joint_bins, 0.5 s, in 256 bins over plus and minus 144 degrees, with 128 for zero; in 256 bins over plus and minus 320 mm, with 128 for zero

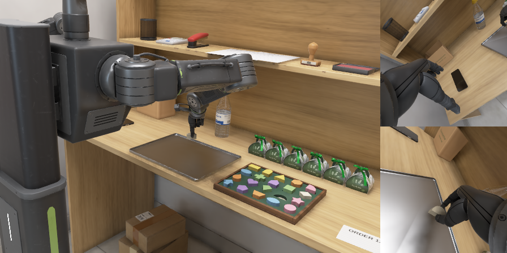R joints 93 19 -118 89 63 -32 47, 554 22 65, 0 0 -100, 73 69 0, 8, tips 13 24 104, 13 52 105, 6 37 55, -8 35 50, -18 34 45. L joints -58 71 83 131 84 -81 23, 361 414 281, 0 0 -100, -100 0 0, 81, tips 13 10 103, 18 -89 104, 3 -90 105, -11 -90 102, -24 -88 86. Torso joints 666. Base. Camera -454 -818 552, 72 61 -33, 66 -75 5

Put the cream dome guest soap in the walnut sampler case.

129 149 127 143 116 122 138 0 128 128 128 128 128 128 128 128 128 128 128 128 128 128 128 128 128 128 128 128 128 128 255 128 128 128 128 128 128 128 128 128 128 128 128 128 128 128 128 128 128 128
